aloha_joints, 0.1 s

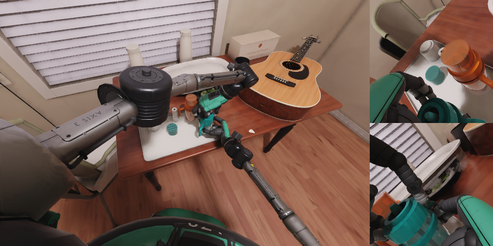R joints 12 17 -36 81 -45 4 144, 525 20 795, 29 93 -24, 96 -30 0, 50, tips 17 14 124, 24 79 125, 6 79 125, -10 43 56, -22 42 51. L joints 81 -11 -99 37 70 -108 152, 527 18 858, -1 -2 -100, 23 -97 1, 52, tips 14 -13 124, 23 -80 125, 5 -81 125, -10 -43 56, -22 -42 51. Torso joints 284. Base. Head 12 48. Camera 113 16 1331, 59 14 -80, 21 -98 -2
[1.422, -0.188, -1.719, 0.648, 1.230, -1.892, 2.644, 0.54, 0.014, -0.013, 0.124, 0.023, -0.080, 0.125, 0.005, -0.081, 0.125, -0.010, -0.043, 0.056, -0.022, -0.042, 0.051, 0.216, 0.296, -0.632, 1.406, -0.784, 0.067, 2.518, 0.52, 0.017, 0.014, 0.124, 0.024, 0.079, 0.125, 0.006, 0.079, 0.125, -0.010, 0.043, 0.056, -0.022, 0.042, 0.051, 0.284, 0.000, 0.000, 0.000, 0.209, 0.837]

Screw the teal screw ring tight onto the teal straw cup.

[1.418, -0.191, -1.721, 0.640, 1.228, -1.888, 2.642, 0.39, 0.018, -0.061, 0.106, 0.021, -0.055, 0.120, 0.005, -0.054, 0.116, -0.010, -0.043, 0.055, -0.022, -0.042, 0.051, 0.216, 0.296, -0.632, 1.407, -0.784, 0.067, 2.518, 0.37, 0.020, 0.062, 0.106, 0.022, 0.053, 0.119, 0.006, 0.054, 0.116, -0.010, 0.043, 0.056, -0.022, 0.042, 0.051, 0.284, 0.000, 0.000, 0.000, 0.209, 0.837]
